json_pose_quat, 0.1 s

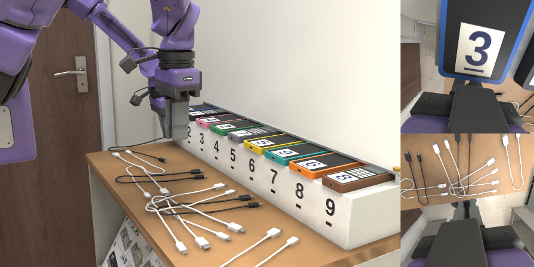R 383 -128 176, 0 0 -100, 1 -100 0, 14. L 550 301 43, 18 0 -98, 0 -100 0, 15. Base. Camera 73 -811 387, 45 85 -27, 88 -47 0
{"right": {"position": [0.383, -0.128, 0.176], "rotation": [0.001, -1.000, -0.003, 0.000], "gripper": 0.014}, "left": {"position": [0.550, 0.301, 0.043], "rotation": [0.002, 0.996, -0.002, 0.088], "gripper": 0.015}, "base": [0.000, 0.000, 0.000]}

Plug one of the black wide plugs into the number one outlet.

{"left": {"position": [0.551, 0.302, 0.042], "rotation": [0.001, 0.996, 0.002, 0.088], "gripper": 0.000}}
